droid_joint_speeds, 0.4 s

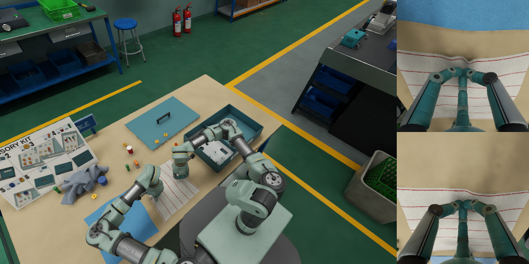R joints 81 27 -92 110 -133 105 80, 444 -82 15, 0 0 -100, -87 49 0, 0, tips 0 -8 147, 8 5 147, -7 4 147. L joints 72 26 -79 110 -147 121 69, 443 85 15, 0 0 -100, 86 50 0, 1, tips 0 8 147, 8 -4 147, -7 -4 147. Torso joints 300. Base. Camera 18 261 1062, 43 -47 -77, -69 -72 5

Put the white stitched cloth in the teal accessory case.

[0.00, -0.01, 0.00, -0.01, 0.00, 0.00, 0.00, 1.00, 0.000, 0.012, 0.000, -0.009, -0.007, 0.001, 0.010, -0.006, 0.001, 0.00, -0.02, 0.00, -0.01, 0.00, 0.00, 0.01, 1.00, 0.000, -0.013, 0.001, -0.011, 0.007, -0.001, 0.011, 0.007, 0.002, 0.000, 0.000, 0.000, 0.000]
